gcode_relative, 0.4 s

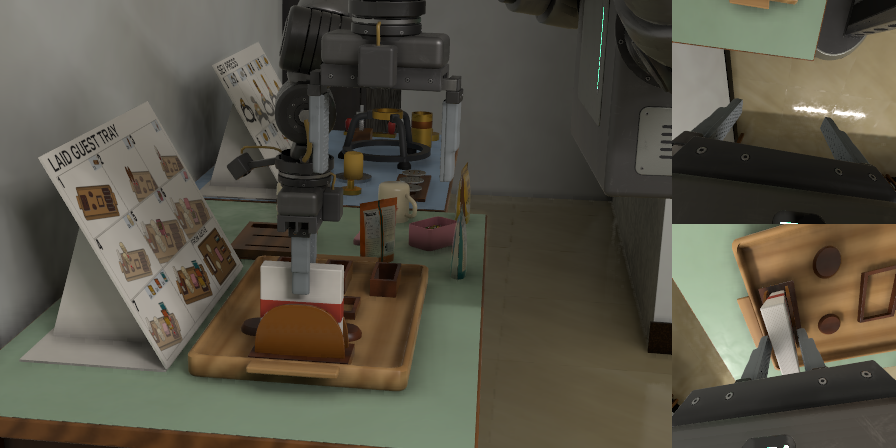R 467 63 120, 0 0 -100, -3 -100 0, 37. L 360 321 324, 0 0 -100, -99 15 0, 110. Base. Camera 306 1332 546, 9 -96 -27, -99 -10 2

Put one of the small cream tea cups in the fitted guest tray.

T1 G91 G1 X2.9 Y-28.0 Z56.6 A0.1 B-0.8 C-0.9 S74.5
